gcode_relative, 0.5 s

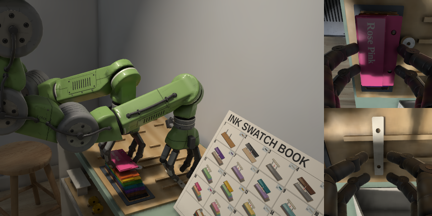R 502 -206 791, -1 0 -100, 100 1 -1, 25, tips 19 -21 147, 18 20 146, -18 21 147, -18 -21 147. L 366 -100 811, 0 0 -100, 100 0 0, 52, tips 18 34 146, 18 -35 146, -18 -34 146, -18 34 146. Base. Camera -12 -978 1368, 46 80 -38, 88 -48 5

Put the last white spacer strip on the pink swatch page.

T1 G91 G1 X-0.1 Y-0.1 Z-23.3 A-0.2 B-0.3 C0.0 S25.0
T2 G91 G1 X0.0 Y0.6 Z-12.4 A0.0 B0.0 C0.0 S37.5
